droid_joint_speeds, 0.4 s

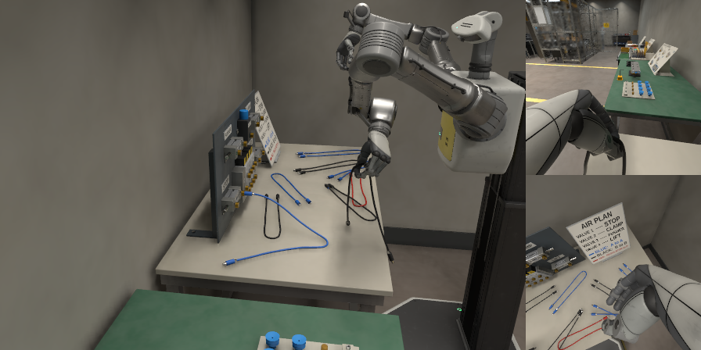R joints 78 111 -66 83 -54 91 -127, 464 -498 465, -13 74 -66, 60 -47 -64, 24, tips 15 30 134, 25 71 135, 6 70 135, -11 71 131. L joints 116 54 -117 135 -89 100 41, 414 288 256, 50 25 -83, 43 -90 -1, 0, tips 19 -46 122, 20 -56 124, 7 -48 68, -11 -47 60. Torso joints 703. Base. Camera 471 1555 759, 16 -91 -37, -99 -17 0

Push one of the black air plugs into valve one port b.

[0.00, 0.00, 0.00, 0.00, 0.00, 0.00, 0.00, 0.77, 0.000, 0.000, 0.000, 0.000, 0.000, 0.000, 0.000, 0.000, 0.000, 0.000, 0.000, 0.000, 0.27, -0.19, 0.09, -0.15, 0.36, 0.00, -0.08, 1.00, 0.000, 0.000, 0.000, 0.000, 0.000, 0.000, 0.000, 0.000, 0.000, 0.000, 0.000, 0.000, 0.000, 0.000, 0.000, 0.000]
